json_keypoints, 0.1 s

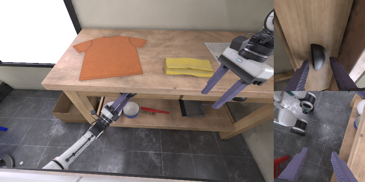R 401 -257 238, -17 21 -96, 97 17 -14, 61. L 536 78 44, 78 -59 21, -17 12 98, 54. Base. Head 3 52. Camera 145 4 589, 62 3 -79, 5 -100 0
{"right": {"points": [422.3, -282.7, 353.5, 361.8, -264.0, 243.8, 440.9, -249.9, 232.6]}, "left": {"points": [441.9, 148.7, 18.9, 529.7, 82.7, 79.8, 541.9, 73.5, 7.7]}, "base": [0.0, 0.0, 0.000], "head": [0.053, 0.906]}

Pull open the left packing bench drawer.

{"right": {"points": [422.2, -282.7, 353.5, 361.7, -264.0, 243.8, 440.8, -249.9, 232.6]}, "left": {"points": [441.7, 148.4, 19.2, 532.8, 80.0, 60.4, 538.4, 75.8, 27.4]}}
